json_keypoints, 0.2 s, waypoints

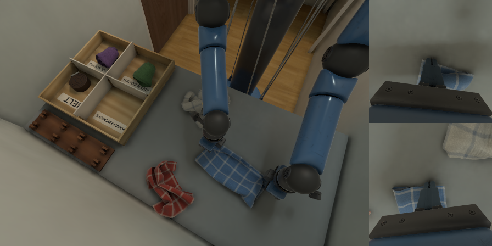R 461 11 17, 0 0 -100, -99 12 0, 2. L 490 263 15, 0 0 -100, 99 -12 0, 2. Base. Camera 665 47 731, -31 -22 -93, -49 87 -4
{"right": {"points": [460.7, 11.0, 137.4, 471.4, 9.9, 17.4, 449.8, 12.6, 17.5]}, "left": {"points": [490.8, 263.3, 135.1, 501.0, 262.1, 15.1, 479.6, 264.8, 15.2]}, "base": [0.0, 0.0, 0.000]}

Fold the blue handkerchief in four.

{"right": {"points": [460.9, 11.0, 136.7, 476.2, 8.8, 16.6, 443.6, 12.8, 16.8]}, "left": {"points": [490.3, 263.3, 134.2, 505.8, 261.6, 14.1, 473.5, 265.6, 14.3]}, "base": [0.0, -0.3, 0.000]}
